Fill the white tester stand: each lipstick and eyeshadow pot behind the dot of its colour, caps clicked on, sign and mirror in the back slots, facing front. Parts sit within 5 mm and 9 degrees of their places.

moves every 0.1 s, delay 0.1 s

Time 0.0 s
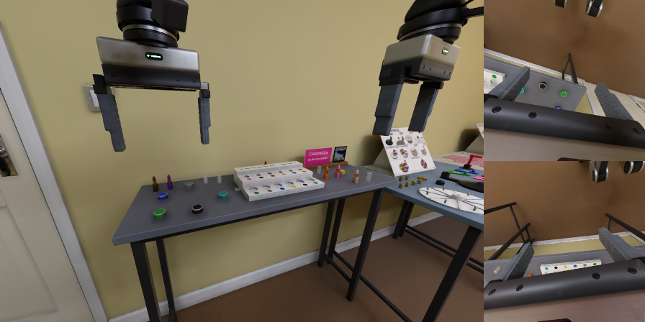C517 R572514320500600500409500458110e597487258 L473518310500600500410500457110e450484245 E475517

hold
R500498500 L500498500
R500494500e500494500 L500494500e500494500
R500489500e500488500 L500489500e500487500
R500483500e501482500 L500483500e499481500
R500479500e500479500 L500479500e500479500
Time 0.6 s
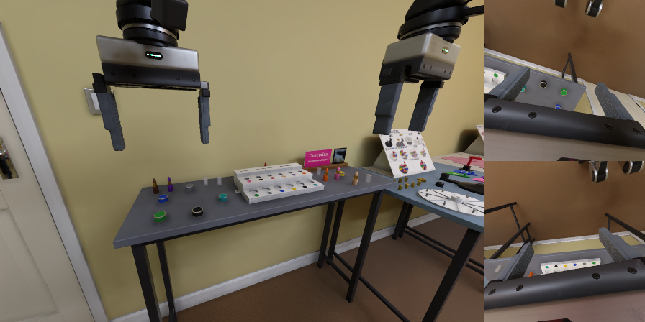C517 R572513320500600500409500458110e597488258 L473517310500600500410500457110e450485245 E475517

R500474500e498477501 L500474500e501479501
R500473500e497477501 L500473500e502480502
R500476500e499478500 L500476500e501480501
R500479500e500479500 L500480500e500479500
R500480500e500480500 L500480500e500479500
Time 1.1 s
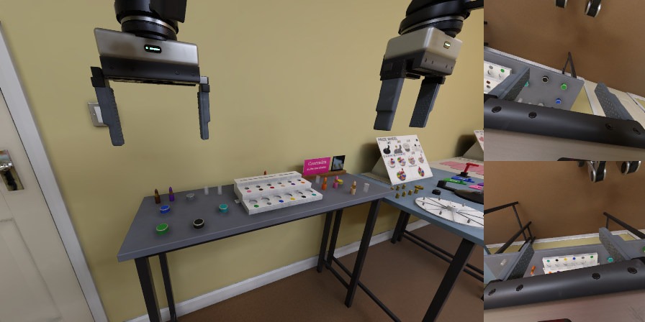C517 R572512320500600500409500458110e596488259 L473516310500600500410500457110e451486245 E475517

R500481500e501480500 L500480500e500479500
R500480500e501480500 L500479500e500479500
R500479500e500479500 L500479500e500479500
R500480500e500479500 L500480500e500479500
R500480500e500479500 L500481500e500479500
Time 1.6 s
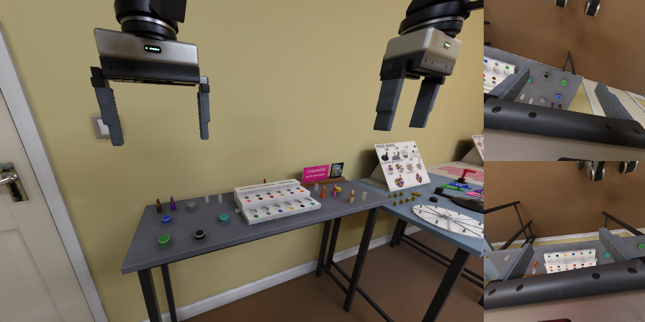C517 R572512320500600500409500458110e597488259 L473516310500600500410500457110e451486245 E475517

R500480500e500480500 L500480500e500479500
R500480500e500480500 L500480500e500480500
R500480500e500480500 L500480500e500480500
R500480500e500480500 L500480500e500480500
R500480500e500480500 L500480500e500480500
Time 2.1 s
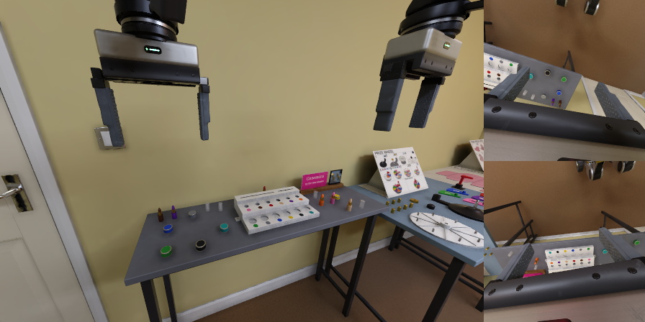C517 R572512320500600500409500458110e597488259 L473516310500600500410500457110e451486245 E475517

R500480500e500480500 L500480500e500480500
R500483500e501481499 L500482500e499479500
R500487500e503482499 L500487500e498479498
R500493500e503490499 L500494500e498487499
L500498500
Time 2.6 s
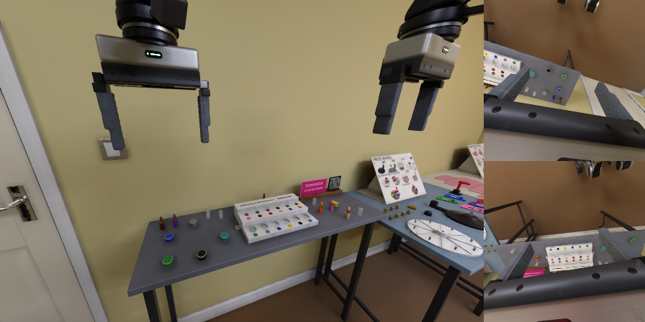C517 R572513320500600500409500458110e597488258 L473518310500600500410500457110e450485245 E475517

hold
hold
hold
hold
R501500500
R502501500
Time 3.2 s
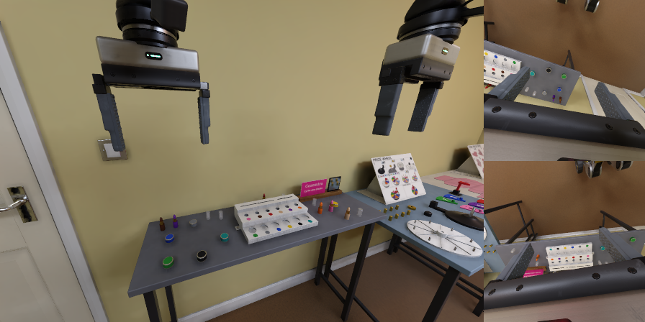C517 R572513320500600500409500458110e597487258 L473517310500600500410500457110e450484245 E475517

R505504499500501501500
R509507498500502503500
R513510498500503504500
R515513497499503505500
R516517497499503505500e516514493
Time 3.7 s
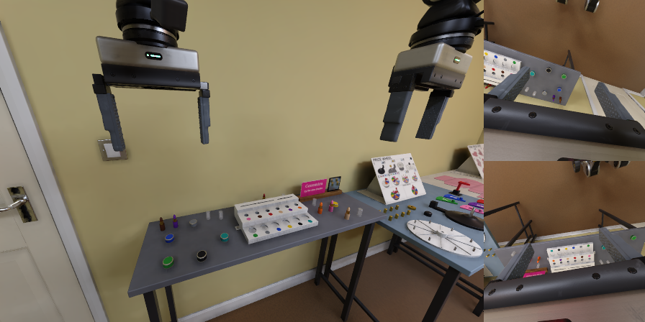C517 R576517319496600500408496461110e601490257 L473517310500600500410500457110e450484245 E475517

R517522496499503506500e518517492
R517526496498503507500
R514530497498502508500
R510534497498501509500
R505537497497500509500e521533499
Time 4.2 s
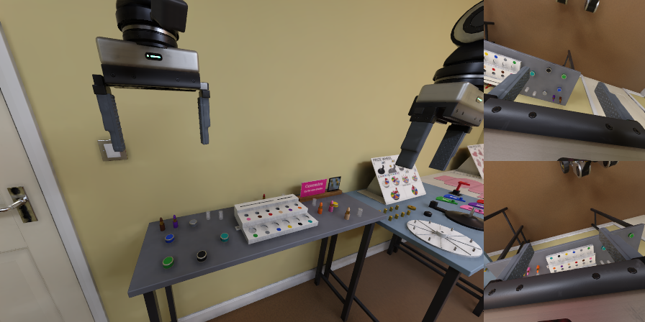C517 R585531317482598497408483465110e611501254 L473518310500600500410500457110e450484245 E475517

R500539498497498509500e520536503
R493540500497496510500e518537507
R485540500497494510500e516538510
R478540500497493509500e513539514
R473538502496494507500e509538520
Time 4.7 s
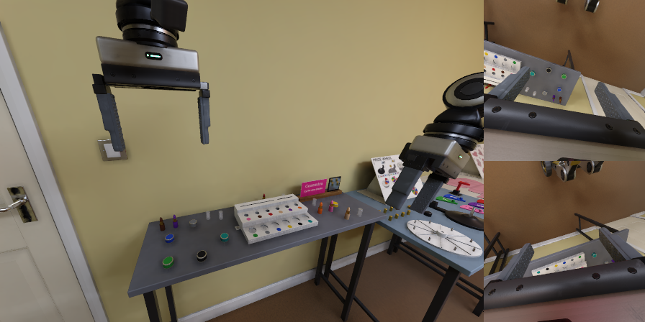C517 R581552316465593490415464461110e622520256 L473518310500600500410500457110e450485245 E475517

R470535505495498505500e505536525
R468532507494501503500e501534529
R465528507494501501500e497531533
R462524506495500499500e494524534
R460520505497499497500e491517536
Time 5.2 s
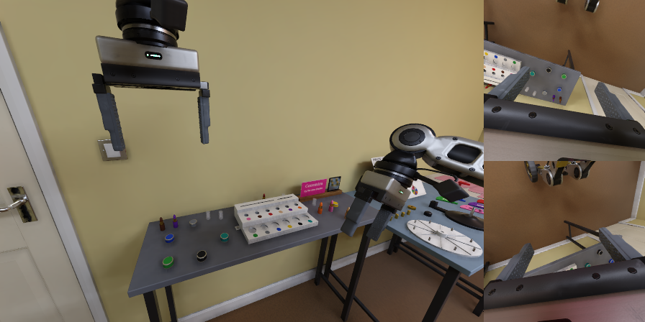C517 R564570319460589480419455463110e624539270 L473517310500600500410500457110e450484245 E475517

R460517503498498495500e487510535
R462513502500497494500
R465511501501498493500
R469508500503498492500e482496529 Le499500500
R473506500504498491500e482489525
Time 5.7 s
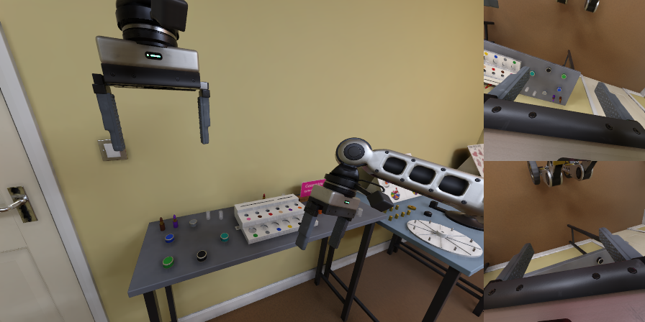C517 R543578320470593477416463460110e616545288 L473517310500600500410500457110e450484245 E475517

R475503500506499490500e480483525
R479503500507500490500e483483520
R485502500507500491500e484484516
R489501501506500492500e485482513 L501500500
R492501501506500492500e487482510
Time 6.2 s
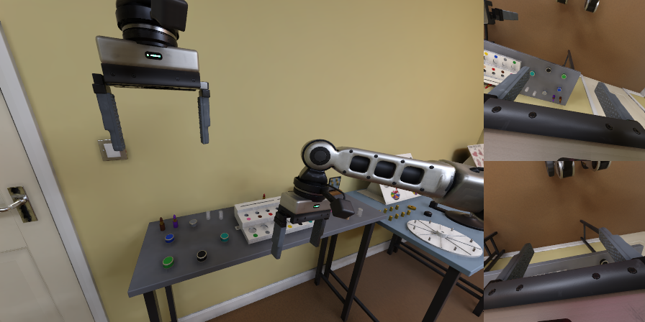C517 R533580320488599488412484456110e607537300 L473517310500600500410500457110e450484245 E475517

R494500502506501493500e490484507
R496500502506501495500e491488505
R497499502505501496500e492490504
R499499501504501497500
R499499501502501498500
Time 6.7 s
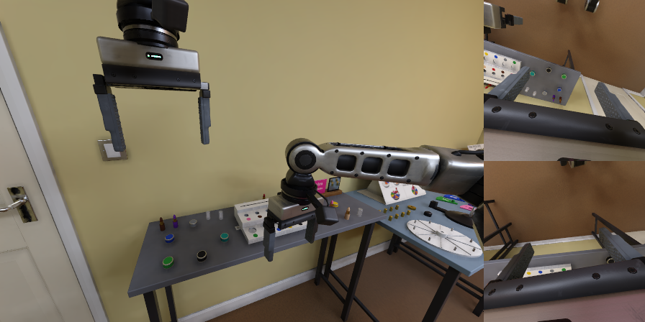C517 R530580321498600498410498457110e601529304 L473518310500600500410500457110e450484245 E475517

R500500501501500499500
hold
hold
hold
B500500498
B500500493
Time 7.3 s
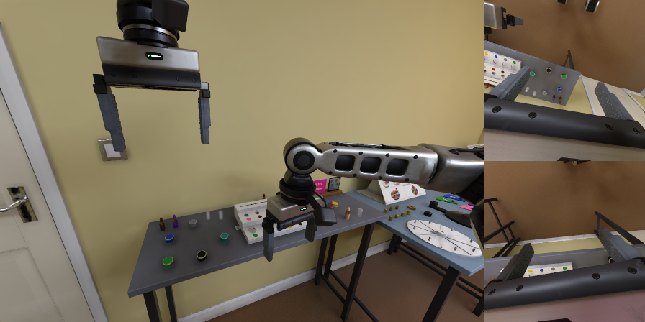C517 R530580322500600500410500457110e600529305 L473517310500600500410500457110e450485245 E475517

B500500486
B500500480
B500500474
B500500468
B500500462
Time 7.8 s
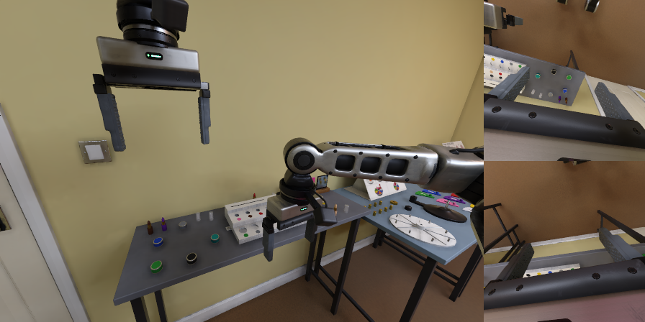C517 R530580322500600500410500457110e599529306 L473517310500600500410500457110e450485244 E475517

R501500500 L501500500 B500500456
B500500451
B500500446
B500500441
R500500499500501499500 B500500436
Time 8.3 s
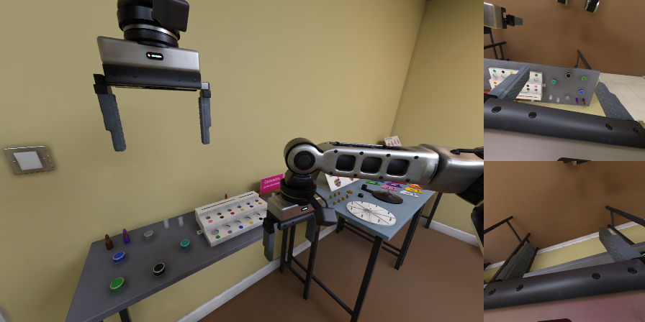C517 R530580322500600500410500457110e598529306 L473517310500600500410500457110e450485244 E475517

B500500432
R500500500500500500500 B500500429
L501500500 B500500426
R501500500 B500500422
B500500420
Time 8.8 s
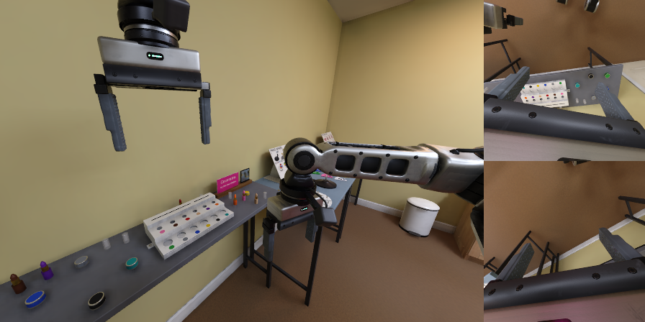C517 R530580321500600500410500457110e598529307 L473518310500600500410500457110e449485243 E475517

B500500418
B500500416
B500500414
B500500414
B500500414
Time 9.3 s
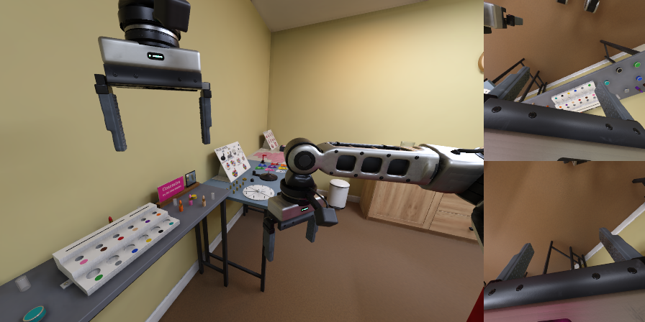C517 R530580321500600500410500457110e597529307 L473518310500600500410500457110e449485243 E475517

B500500414
B500500414
B500500415
B500500417
B500500419
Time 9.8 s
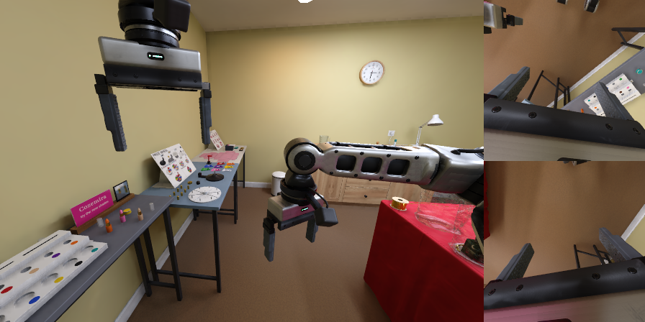C517 R530580321500600500410500457110e598529307 L473518310500600500410500457110e449485243 E475517

B500500422
B500500425
B500500428
B500500431
B500500435
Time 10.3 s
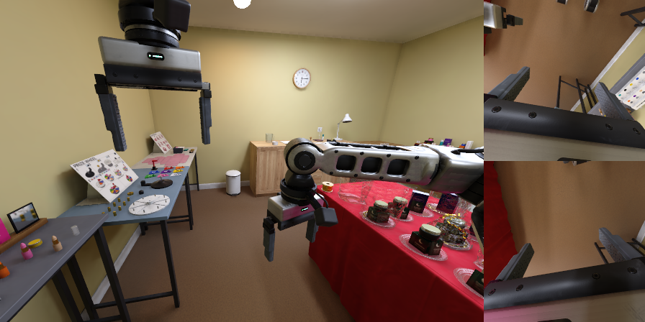C517 R530580321500600500410500457110e598529307 L473518310500600500410500457110e450485244 E475517

B500500440
R499500500 L499500500 B500500444
B500500449
B500500455
B500500461
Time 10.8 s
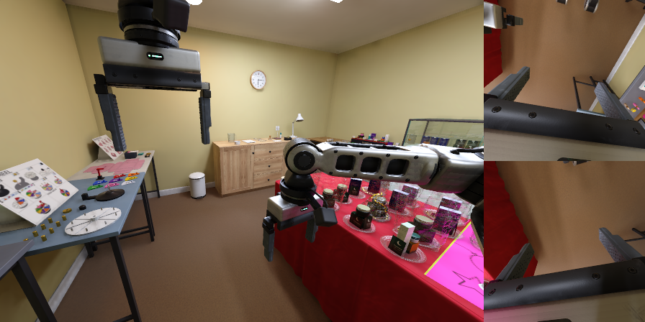C517 R530580321500600500410500457110e599529306 L473518310500600500410500457110e450485244 E475517

B500500466
B500500471
B500500478
R499500500 L499500500 B500500484
B500500490
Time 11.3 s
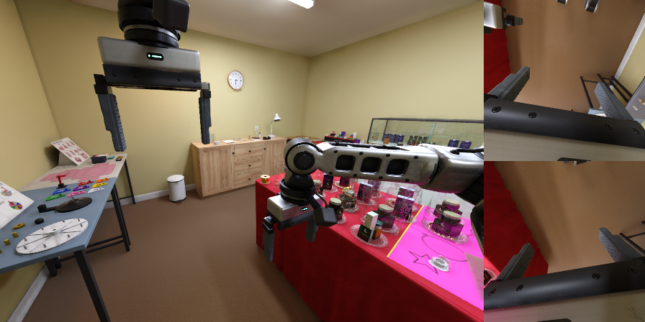C517 R530580321500600500410500457110e600529305 L473518310500600500410500457110e450485245 E475517

B500500497
B502500504
B506500510
B510500517
B515500524
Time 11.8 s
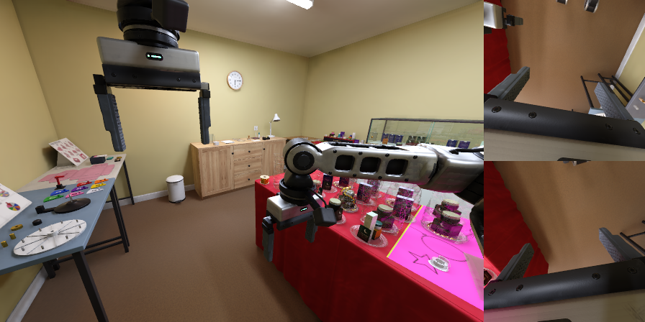C517 R530580322500600500410500457110e601529304 L473517310500600500410500457110e450485245 E475517

R499500501 L499500500 B519501531
B522501537
B525501543
R499500500 L499500500 B529501549
R499500500500499500500 B532502554
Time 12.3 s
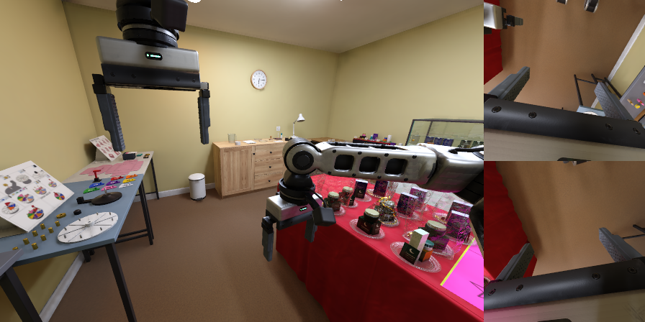C517 R530580322500600500410500457110e602529302 L473517310500600500410500457110e451485245 E475517

B535502559
B538502564
B541502569
B543503573
B545503576
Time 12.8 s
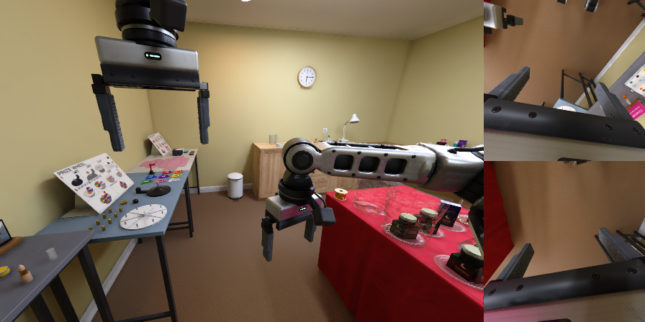C517 R530580321500600500410500457110e603528300 L472517310500600500410500457110e451484244 E475517

R499500500 B547504579
B548504582
L499500500 B549504583
B550504584
B550504585
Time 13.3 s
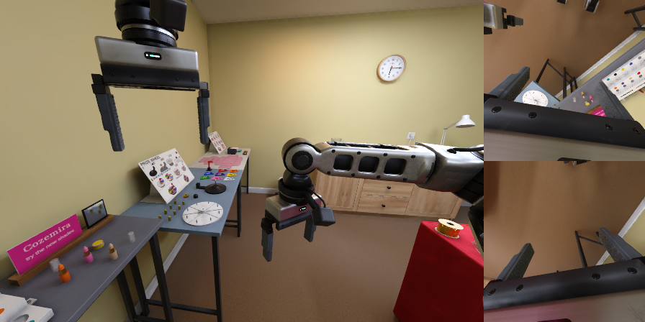C517 R529580322500600500410500457110e603528299 L472517310500600500410500457110e452484244 E475517

B550504586
B550504586
B550504584
B549503583
B548503581
